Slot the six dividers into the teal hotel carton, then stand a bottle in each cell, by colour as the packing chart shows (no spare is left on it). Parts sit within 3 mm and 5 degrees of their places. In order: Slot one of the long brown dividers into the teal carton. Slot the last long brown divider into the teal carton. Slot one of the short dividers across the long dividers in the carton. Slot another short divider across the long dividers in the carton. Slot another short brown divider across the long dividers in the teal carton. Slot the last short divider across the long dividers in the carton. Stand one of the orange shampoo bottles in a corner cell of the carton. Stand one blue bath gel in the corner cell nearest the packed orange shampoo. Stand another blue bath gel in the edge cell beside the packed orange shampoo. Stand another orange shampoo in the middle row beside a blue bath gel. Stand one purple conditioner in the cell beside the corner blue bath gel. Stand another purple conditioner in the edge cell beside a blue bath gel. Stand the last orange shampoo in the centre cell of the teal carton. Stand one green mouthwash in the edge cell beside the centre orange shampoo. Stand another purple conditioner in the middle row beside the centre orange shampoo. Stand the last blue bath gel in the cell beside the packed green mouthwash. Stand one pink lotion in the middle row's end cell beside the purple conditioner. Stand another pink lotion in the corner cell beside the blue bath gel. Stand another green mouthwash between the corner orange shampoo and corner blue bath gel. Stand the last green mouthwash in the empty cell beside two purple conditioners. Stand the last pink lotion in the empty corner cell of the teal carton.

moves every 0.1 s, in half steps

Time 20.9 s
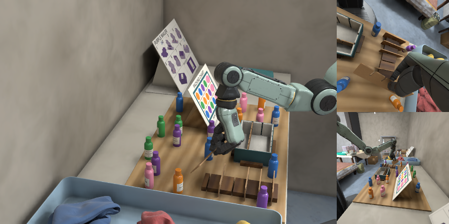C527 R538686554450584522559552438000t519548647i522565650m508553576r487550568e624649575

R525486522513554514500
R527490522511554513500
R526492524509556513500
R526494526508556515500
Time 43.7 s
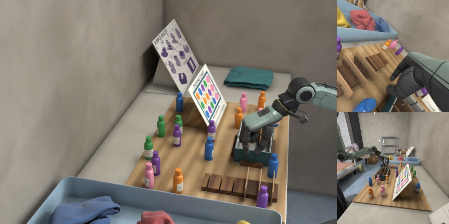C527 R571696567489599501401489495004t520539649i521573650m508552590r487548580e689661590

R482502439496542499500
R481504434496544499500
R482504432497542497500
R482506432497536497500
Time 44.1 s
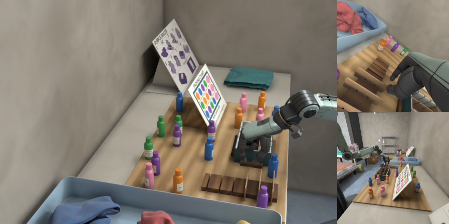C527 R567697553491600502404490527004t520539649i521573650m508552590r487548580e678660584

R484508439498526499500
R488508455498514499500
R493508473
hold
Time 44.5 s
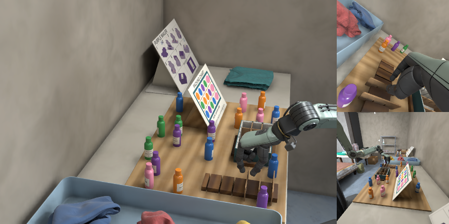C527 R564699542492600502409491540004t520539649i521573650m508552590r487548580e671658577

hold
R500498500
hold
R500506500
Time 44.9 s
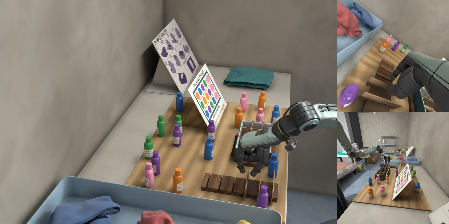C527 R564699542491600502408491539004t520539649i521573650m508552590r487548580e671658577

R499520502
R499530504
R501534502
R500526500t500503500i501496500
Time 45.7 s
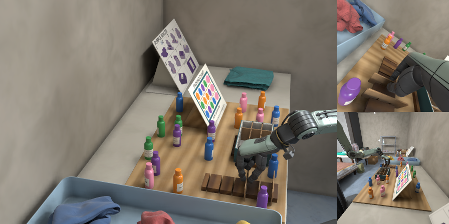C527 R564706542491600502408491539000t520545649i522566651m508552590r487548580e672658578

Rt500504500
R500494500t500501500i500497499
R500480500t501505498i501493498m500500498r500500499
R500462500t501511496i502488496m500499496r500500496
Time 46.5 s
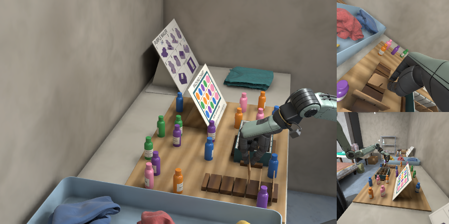C527 R565690548491600501404491525000t519547648i522563650m508552583r487548574e674659580

R515470563500456500500m500500496r500501497
R517482563500454500500
R517490563500452500500t502512496i502486495m500500496r500501497
R515494563500454500500
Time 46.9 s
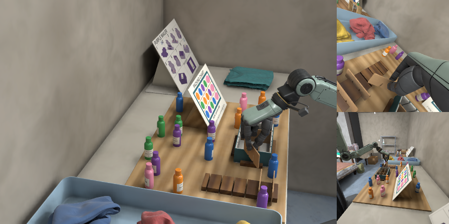C527 R569686562491600498401491490000t519547648i522563650m508552578r487549570e682660588

R515498563500454500500m500501497r500501497
R515500563500454500500
R515500563500454500500
R517500565500452500500m500501499r500502499
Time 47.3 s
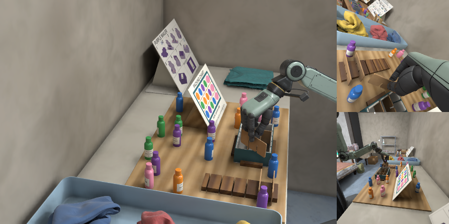C527 R573686576492600495410491457000t519547648i522563650m508553576r487550568e684660590

R516500569501450498500
R517502571501448498500
R518502574501446498500
R518502574502444499500
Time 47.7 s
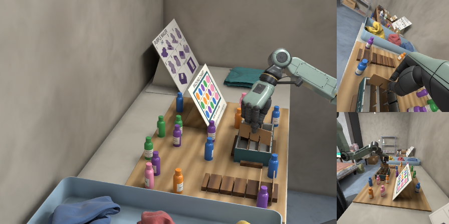C527 R577686592494600492434490425000t519547648i522563650m508554576r487552567e675659595

R517502573502446499500
R518504569501456498500
R516506561501468496500
R512508545501482496500
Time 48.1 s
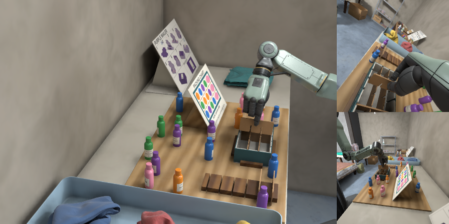C527 R580687605496600491458490410000t519547648i522563650m508554576r487552567e665656603

R508508529
R504504514502498499500
hold
hold
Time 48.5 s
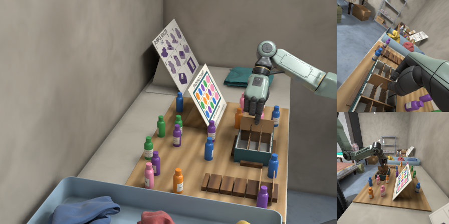C527 R581688609497600491461491408000t519547648i522563650m508554576r487552567e664656605

hold
R498504499499502498500
R498506499497502497500
R499506502494502498500
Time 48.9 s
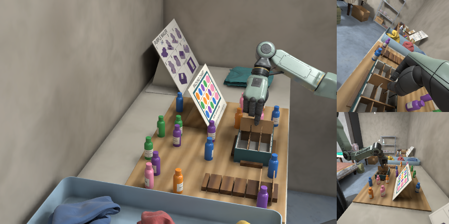C527 R581689609498599490460490409000t519547648i522563650m508554576r487552567e663656605

R499506502496504499500
R500506500
R500506500
R500506500
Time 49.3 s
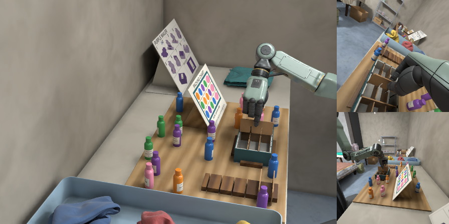C527 R581690609499599489458489410000t519547648i522563650m508554576r487552567e664656605

R500508500
R500508500
R500508500
R500510500
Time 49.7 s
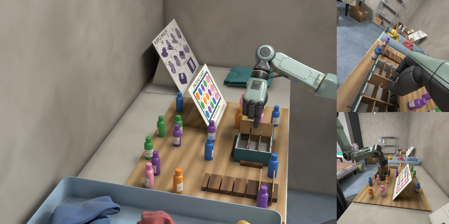C527 R581692609499599489458489410000t519547648i522563650m508554576r487552567e664656605

R501510498
R500508500
R500508500
hold
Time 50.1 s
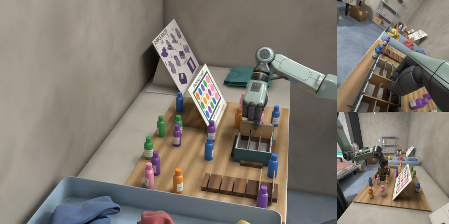C527 R581694609499599489458489410000t519547648i522563650m508554576r487552567e664656605

hold
R500502500
R500518500
R500536500
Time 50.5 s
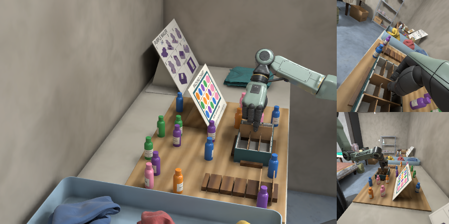C527 R581697609499599489458489410000t519547648i522563650m508554576r487552567e664656605

R500540500
R500536500
R500526500
R500518500500500500500t502510497i502490497
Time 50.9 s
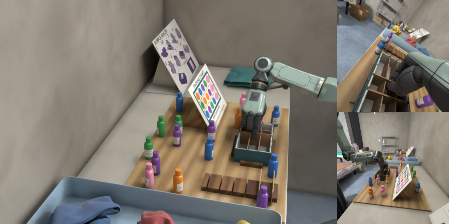C527 R581704609499599488458489410000t519547648i522563650m508554576r487552567e665656604

R500512500t501503499i501497499
R500506500t500499500i500500499
Ri500501500
Rt500500499i499503500
hold
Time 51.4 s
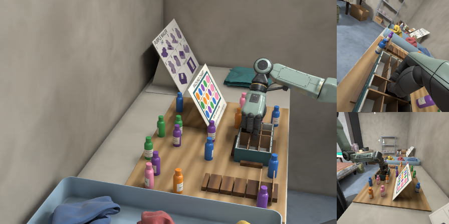C527 R581705609499599488458489410000t519543649i522562650m508554576r487552567e665656604

Rt500499500i498509501
Rt500495500i498513499m500499504r500498504
Rt500493500i498516498m500499507r500497507
Rt500496500i499508498m500499505r500497508
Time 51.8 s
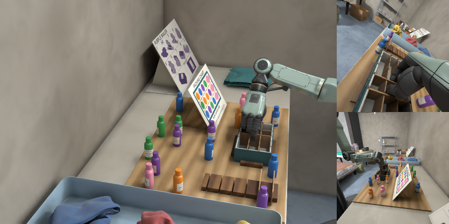C527 R581705609499599488458489410007t519538648i521575649m508553581r487549573e665656604

R500500500t501500500i500502500m500500508r500499507
Rt500502500i500498501r500500505
Rm500500506r500500503
R500498500i500498500
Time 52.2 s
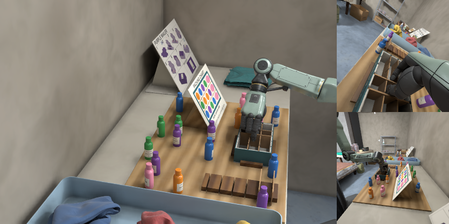C527 R581705609499599488458489410005t519539648i521574650m508552588r487549579e665656604

R500484500i500499500r500500501
R501470498
R500458492
R499456481500504500500
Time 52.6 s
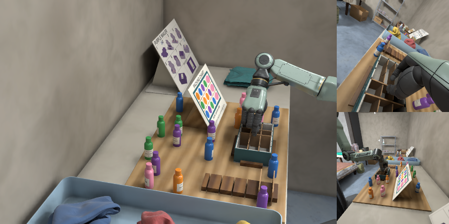C527 R581698608498599489458489410004t519539648i521574650m508552589r487549579e665656604

R495466459500518500500
R494478440500530500500
R496488428500542500500
R495492424500552500500
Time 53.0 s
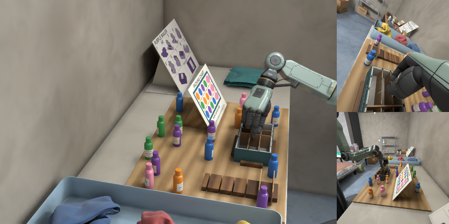C527 R580694594496599490436490424004t519539648i521574650m508552589r487549579e673659598

R495496422500556500500
R495498424500554500500
R494500427500552500500
R493502431501548502500
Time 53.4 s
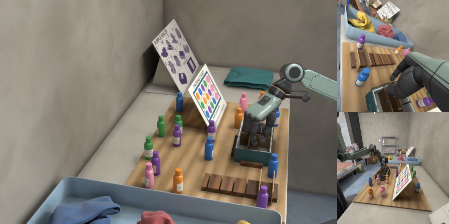C527 R578693578494600493411492455004t519539648i521574650m508552589r487549579e687661591

R493502436501544502500
R496502441500542500500
R496502443500542500500
R494500440502542501500
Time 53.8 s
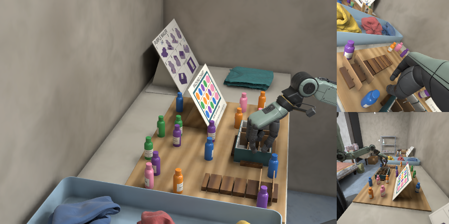C527 R577693565492600497401492486004t519539648i521574650m508552589r487549579e692661590

R494500440502540501500
R494502440499542502500
R494504440500544500500
R493504438500544500500
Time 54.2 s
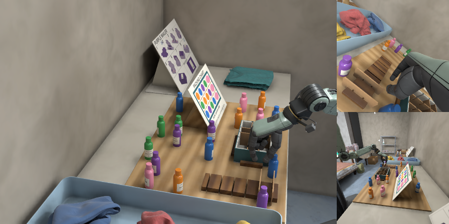C527 R576694552491600500402492518004t519539648i521574650m508552589r487549579e687661588

R493510436500540500500
R493516438500534500500
R495518453500522500500
R498520472
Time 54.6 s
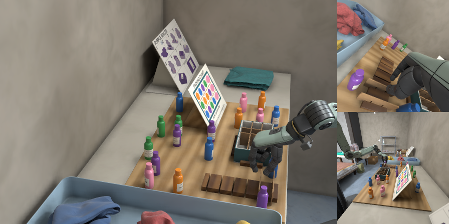C527 R574697540491600502408491539004t519539648i521574650m508552589r487549579e678659581

R499516489501502498500
hold
hold
R500514500
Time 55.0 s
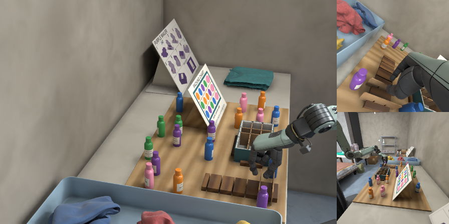C527 R574699539492600503408491539004t519539648i521574650m508552589r487549579e677659580

R500528500
R501532502
R499528502t500501500i500499500
R500518500t500504500i500496500
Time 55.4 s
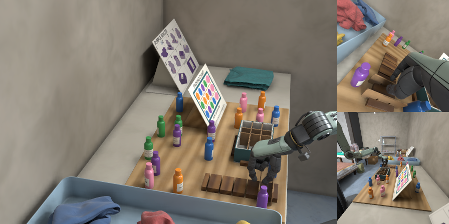C527 R574706540492600503408492539003t519540648i521573650m508552589r487549579e678659580

Ri500496500
Rt500504500i500495500
Rt500504500i500495500
Rt500504500i500495500
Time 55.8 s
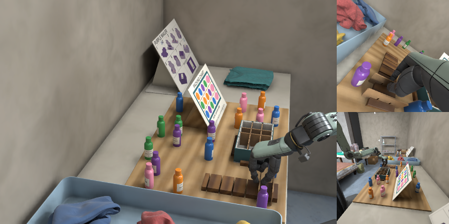C527 R574706540492600503408491539000t519545649i522567650m508552589r487549579e678659580

Rt500504500i501495500
Rt500504500i501496500
Rt501503499i501495498
Rt501508497i501491496m500500497r500500497
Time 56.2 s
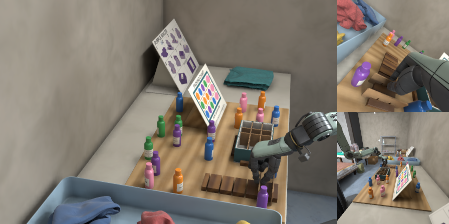C527 R574706540492600503408491539000t519546649i522564651m508552589r487549579e678659580

R500498500t502512495i502487494m500500496
R500486500i502488496m500500496r500500496
R500470500t501512496i502488496m500500496r500500497
R499450502499498502500m500500496r500500497
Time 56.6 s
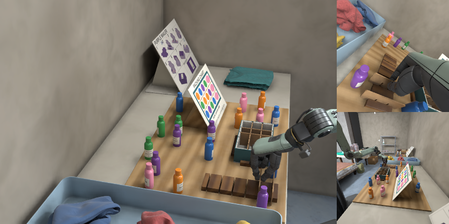C527 R574701540492600503408491539000t519547648i522564650m508552583r487549575e678659580

R500434506500494500500m500500496r500500497
R501428517500478500500
R501430532500462500500m500500496r500501497
R505446547501454498500
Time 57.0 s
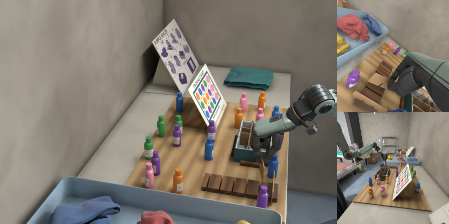C527 R574686545491600501402491519000t519547648i522564650m508552578r487550571e680660583

R505460555500450500500m500501497r500501497
R505472562500450500500
R505482564500452500500t502512496m500501498r500501498
R505490564500454500500
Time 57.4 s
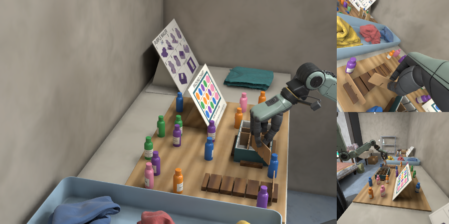C527 R576681556492600498401491487000t519547648i522564650m508554576r487550568e685661588

R505494564500454500500
R504498566500452500500
R504500568500450500500
R505500570500448500500
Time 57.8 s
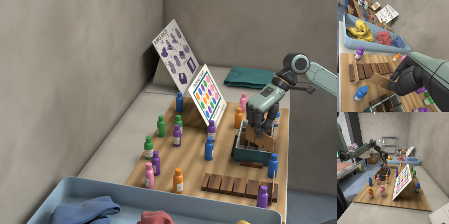C527 R577680573493600494415491448000t519547648i522564650m508554575r487551568e684660590

R504502572500446500500
R504504574502446499500
R504508574502446499500
R504512572501448498500
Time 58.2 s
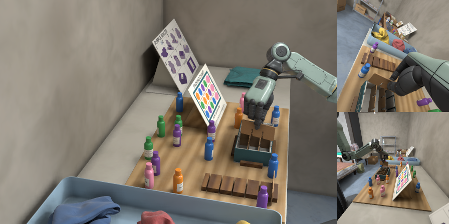C527 R578681589495600492443490418000t519547648i522564650m508554575r487551568e672659596

R504520566501458498500
R504526553501468498500
R503530532501482498500
R502526515502492499500
